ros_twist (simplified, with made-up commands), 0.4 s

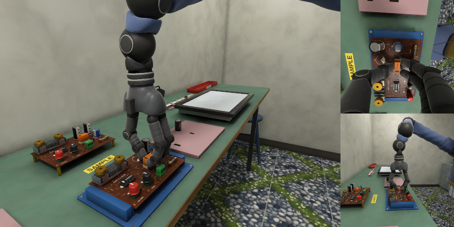R 626 190 59, -4 -1 -100, -98 -17 4, 14, tips 0 -19 176, 15 18 177, -15 18 177. Camera 279 472 311, 65 -69 -31, -73 -69 -1

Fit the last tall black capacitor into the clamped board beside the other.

twist: {linear: {x: 0.033, y: -0.071, z: 0.122}, angular: {x: 0.28, y: -0.45, z: -0.23}}
gripper: {position: 0.031}
thumb: {thumb_x: 0.000, thumb_y: -0.018, thumb_z: 0.003}
index: {index_x: 0.000, index_y: 0.014, index_z: 0.002}
middle: {middle_x: 0.000, middle_y: 0.015, middle_z: 0.002}
